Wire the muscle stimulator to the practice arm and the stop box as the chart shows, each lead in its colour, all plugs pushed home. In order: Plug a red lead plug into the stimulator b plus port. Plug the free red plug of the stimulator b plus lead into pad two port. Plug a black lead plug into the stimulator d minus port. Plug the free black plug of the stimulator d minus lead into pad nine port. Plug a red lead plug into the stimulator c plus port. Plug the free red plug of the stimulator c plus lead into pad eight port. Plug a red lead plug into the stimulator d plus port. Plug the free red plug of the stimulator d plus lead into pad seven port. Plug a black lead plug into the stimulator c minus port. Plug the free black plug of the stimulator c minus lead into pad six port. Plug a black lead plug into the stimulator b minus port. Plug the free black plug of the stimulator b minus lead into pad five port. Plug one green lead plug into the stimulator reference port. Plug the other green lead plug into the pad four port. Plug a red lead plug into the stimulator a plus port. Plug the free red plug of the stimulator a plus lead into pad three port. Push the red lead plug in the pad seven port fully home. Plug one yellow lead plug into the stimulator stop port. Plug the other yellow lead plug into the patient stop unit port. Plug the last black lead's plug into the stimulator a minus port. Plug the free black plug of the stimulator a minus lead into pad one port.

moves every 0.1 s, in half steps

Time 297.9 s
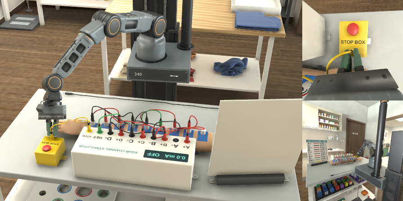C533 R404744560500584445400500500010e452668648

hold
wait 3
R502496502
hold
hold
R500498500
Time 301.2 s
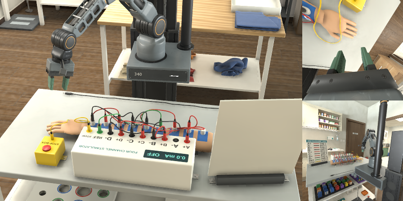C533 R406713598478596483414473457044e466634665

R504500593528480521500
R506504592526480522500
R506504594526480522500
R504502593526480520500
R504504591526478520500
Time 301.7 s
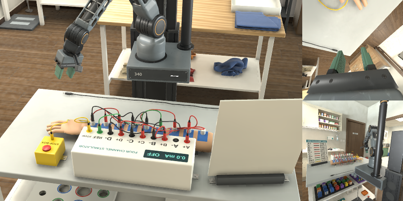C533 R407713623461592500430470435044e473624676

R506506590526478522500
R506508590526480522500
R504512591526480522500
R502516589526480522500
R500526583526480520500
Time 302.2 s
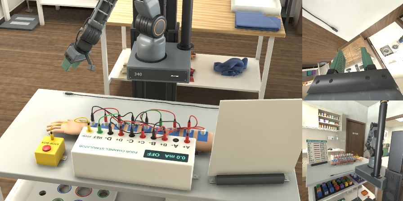C533 R408717647442580511451475417044e479619686

R499538577526480520500
R495554564526480522500
R490566544526480522500
R483576527526480520500
R479580520526478520500
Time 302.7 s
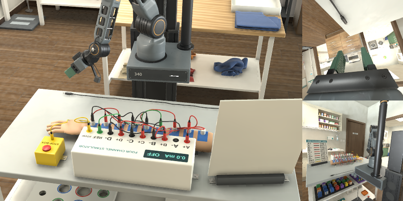C533 R405733660425565516471490405044e471624679

R480572514524480520500
R479562508520484519500
R480550503513488514500
R486538502507494507500
R492522501
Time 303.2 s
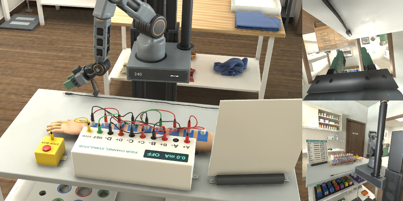C533 R400748662417553515482500402044e457638667

hold
R500502500
R500500500500498500500
hold
hold
R500502500500500500474
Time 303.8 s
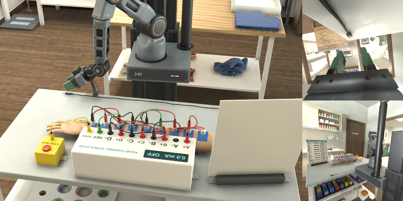C533 R400748662416553514483500401044e456639667

R500514500
R498528500
R498536500500498500500
R498538500
R500532502
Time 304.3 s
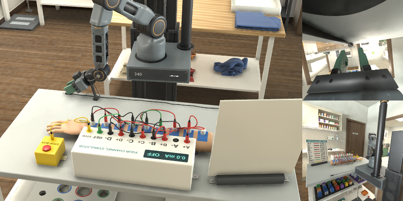C533 R400755662416553514484500401026e452646664

R500522500
R500512500
hold
hold
R500502500500500500482
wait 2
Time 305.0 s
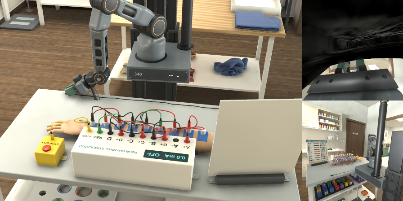C533 R400758662416552513484500401018e450648662

hold
hold
hold
hold
hold
R512480500500500498500
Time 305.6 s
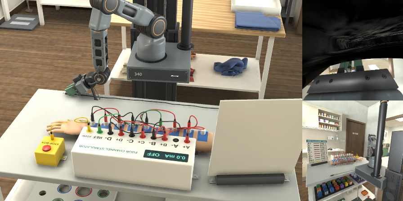C533 R400758662416552513484500401010e450648662

R526456495497502496500
R541432491490508492500
R555422488483516485500
R564422481480518481500
R568426474480518481500
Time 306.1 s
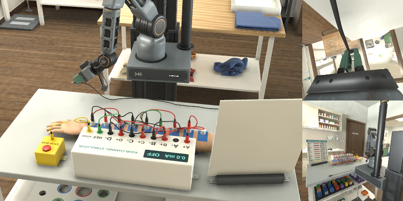C533 R414739658424564514473490404010e467630670

R575432466478518481500
R581442463478518481500
R584450459478518481500
R585456452478518481500
R589462450480518481500
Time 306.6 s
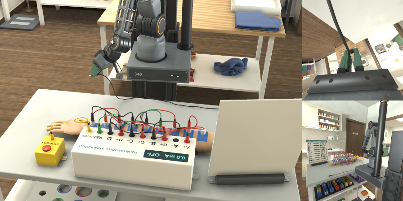C533 R434726649436576512457478413010e487617685

R588466448480518481500
R590468448478518479500
R590468446478518479500
R590468446480518481500
R590468444478518481500
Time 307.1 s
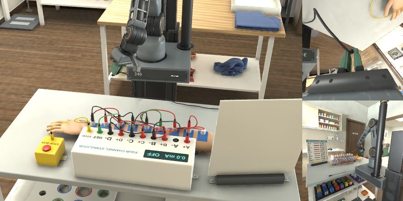C533 R461716633453588504438471428010e495615692

R589470442478518481500
R589472440478518479500
R586474434478518479500
R581476429480518481500
R578480421480518481500
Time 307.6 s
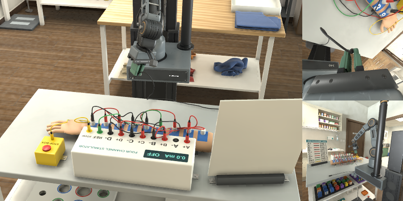C533 R484708616469595493422470445010e498615691

R573484416478518481500
R567486409476518480500
R563490406478518479500
R554496403478518481500
R549498398476518482500
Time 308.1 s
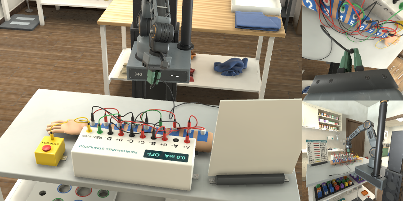C533 R500706591483596478409476465010e501619679

R547500396476518482500
R544502395478518481500
R544504395478518481500
R542504395476518482500
R540510395476518482500
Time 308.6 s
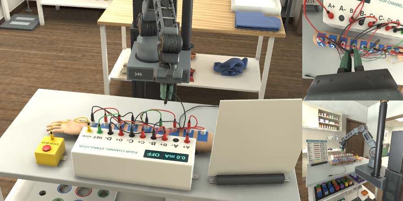C533 R512706563493592461402486485010e505628662

R539518398478516481500
R536534402478516481500
R531546413479516483500
R519554438483512487500
R508554464490508492500
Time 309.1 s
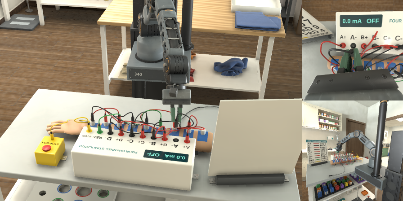C533 R520717542500585447400499499010e508642647

R501540482495504497500
R499526492
R500512498
hold
hold
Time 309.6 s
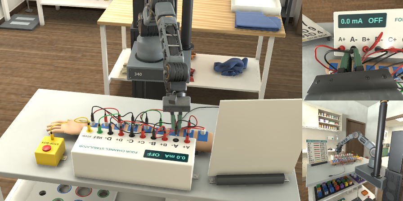C533 R520722540500584446400500500010e508646644

hold
hold
hold
hold
R498502498
hold
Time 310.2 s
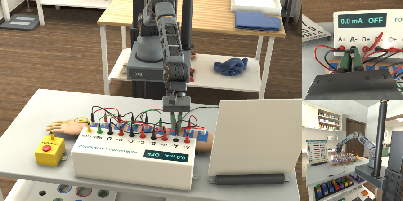C533 R520722540500584446400500500010e508646644

hold
hold
hold
R500504500
R500510500
R500512498
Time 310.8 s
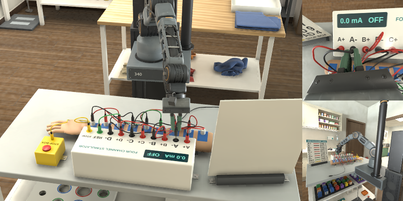C533 R520723540500584446400500500010e508646643

R500512498
R500510498
R500510500
R500510500
R500512500
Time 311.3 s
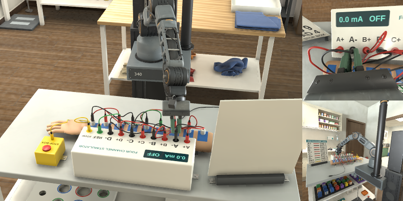C533 R520726540500584446400500500010e509648642

R500514500
R500516500500500500500
R500520500
R500518502
R500522502
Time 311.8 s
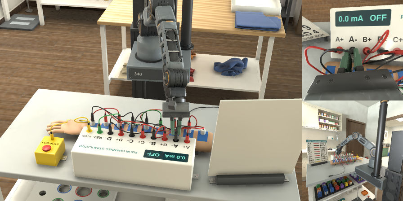C533 R520727540500583445400500500010e509648642

R500526502
R498530502
R498528500
R498530502
R500534502
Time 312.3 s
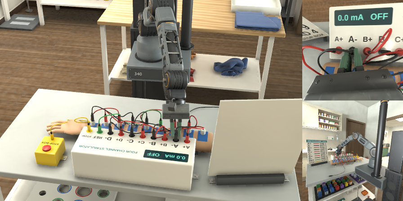C533 R520729540500583444400500500010e509649641

R500536502
R500502500504500499500
hold
hold
hold
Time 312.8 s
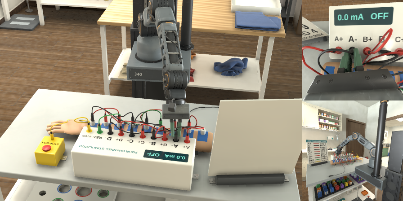C533 R520729540500583445400500500010e509649641

hold
hold
R500504502502500500500
hold
hold
R500500500500500500500
hold
hold
hold
R500500500500500500510
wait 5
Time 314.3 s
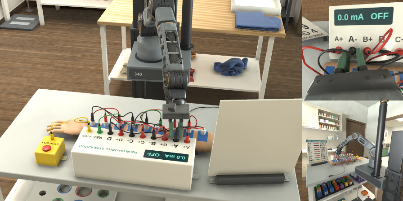C533 R520729540500583445400500500020e509649642

R499492504502500500500
R498474514
R501454528506504497500
R507444541512514488500
R515448550517520481500
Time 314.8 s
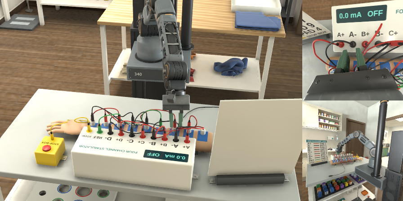C533 R520721545501586449400504504020e508642647

R521458559519522478500
R526468568521522478524
R531478574520522476500
R535486573520522476500
R535492573521522478500
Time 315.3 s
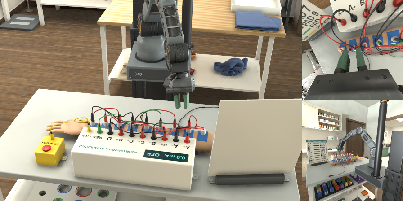C533 R528713563511592463406522527020e508631657

R538496575521522478500
R538500575521522478500
R539502572520522476500
R539502572520524476500
R539504572521524478500
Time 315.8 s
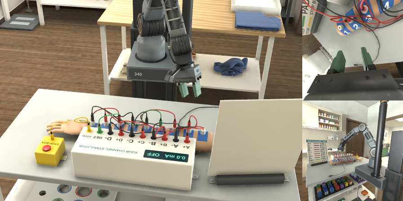C533 R538713583525594476420534550044e508625667

R540504574521522478500
R539502572520522476500
R539502572520522476500
R541504572520522476500
R541506570520522476500
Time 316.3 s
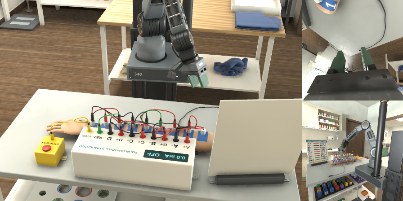C533 R549713603541590486441538572044e508620676

R542506568519522478500
R544508565519522478500
R548512565520522476500
R551518558520522476500
R554524553519522478500
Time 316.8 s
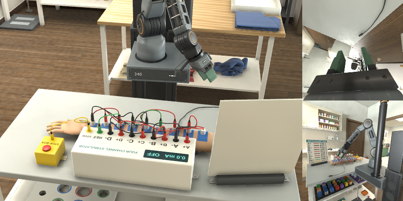C533 R561716620557582491466533588044e509618682

R559530544519522478500
R559534534518522476500
R561542522520522476500
R559548510518522476500
R558552504518522476500
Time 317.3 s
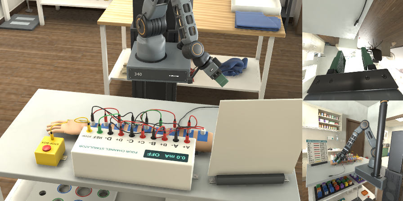C533 R578727628571570491491521597044e517623675

R555554502518522476500
R551558499518522476500
R544560498517522479500
R532554496515518481500
R524546496511514484500
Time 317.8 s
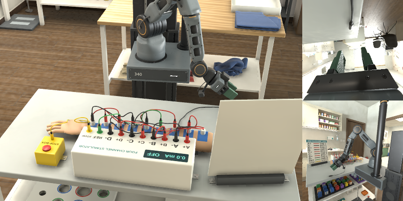C533 R590742628582556487513504599044e531636662

R516536497506508491500
R510526498
R504512499
hold
hold
hold
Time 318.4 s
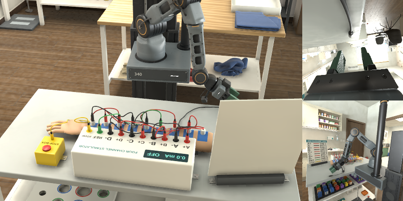C533 R593748628583553485517501599044e534641658

hold
R504514501502512500474
R507528503502522500500
R505536505500524500500
R500536502498522500500
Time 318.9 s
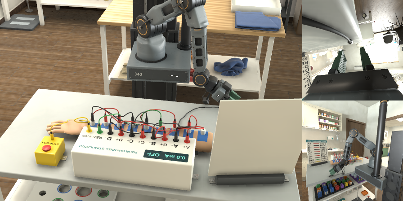C533 R594753628581553474531500595035e539645658

R498532500498514500500
R500526500
hold
R500504500
hold
R500500500500500500482
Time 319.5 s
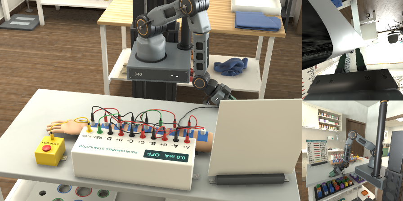C533 R594758628580553470535500594018e542649657

hold
hold
hold
hold
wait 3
R494476501500498502500
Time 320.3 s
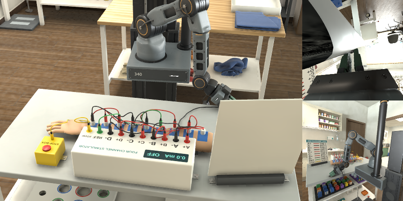C533 R594758628580553470535500594010e542649657

R490454502499496504500
R484442503492488514500
R484442501488482524500
R483440497489478528500
R481442493489476528500
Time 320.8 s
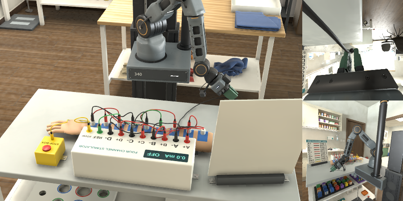C533 R590743629574563476522512597010e533634666

R476444488487478529500
R475446484487478529500
R479456483490482524500
R483470483491486518500
R485476484493488516500
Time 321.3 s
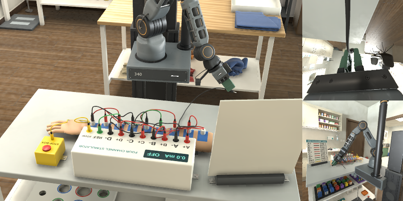C533 R584731625562576480500525597010e523625674

R485476484495490515500
R485476482494490513500
R485480482492488514500
R484480480492488514500
R482478479493488516500
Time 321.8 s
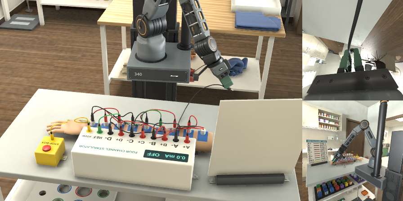C533 R580725620553583481487530594010e520622677

R476474470492484522500
R469470461488480526500
R465470453487478529500
R463472450487478529500
R464476447487478531500
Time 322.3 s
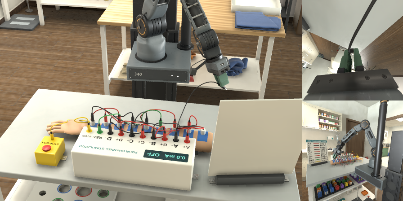C533 R572717609536591480463534587010e517622677

R464478445485478531500
R466482443485478529500
R468486443487478529500
R467488441487478529500
R469492438487476529500
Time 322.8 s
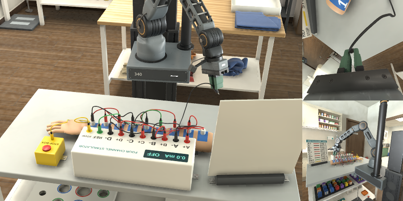C533 R562712594515595473438530572010e518624672

R471496438485476529500
R471500438485478529500
R471502438487478529500
R473506438487478529500
R475512437485478529500
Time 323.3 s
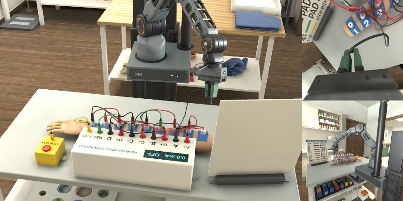C533 R554712577496593463417518553010e521630663

R475518439485478529500
R476526445487478529500
R479536453486480527500
R486544464489484518500
R492546477494490509500
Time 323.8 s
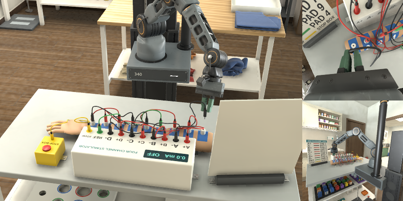C533 R549719564483585451407502537010e524639655

R494536487497496505500
R497524494
R500512500
hold
hold
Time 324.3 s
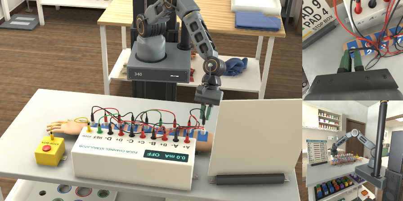C533 R548726561481584449406500534010e525642652

R500500500
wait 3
R500502500
R500506500
R500510500
R500512500
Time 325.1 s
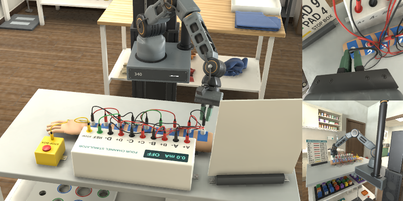C533 R548728561482584449406500534010e525642652

R500512500
R500512500
R500512500
R500510500
R500512500
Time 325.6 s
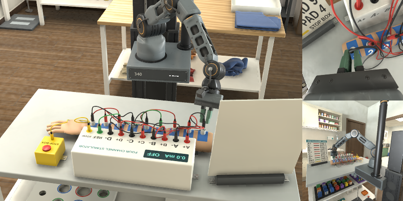C533 R548730561482584448406500534010e526643651

R500516500
R500518500
R500516500
R498520500
R498524500
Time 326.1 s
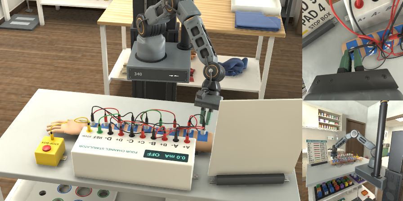C533 R548732561481583447406501534010e526644650

R498528502
R498524500
R498528502
R498532502
R500500498502500500500
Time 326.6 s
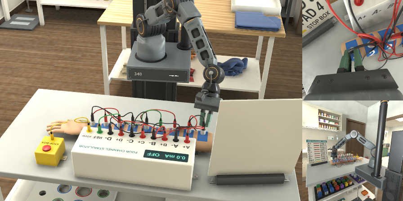C533 R548734561481582447406501534011e527645650

R500498500504500499500
hold
hold
hold
hold
R500498502502500500500
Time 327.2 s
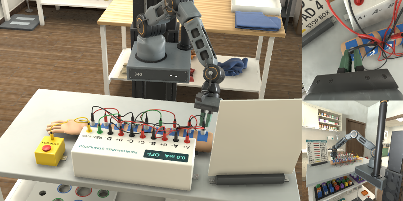C533 R548734561482583448406500534010e526645650

hold
hold
R500498502500500500510
hold
hold
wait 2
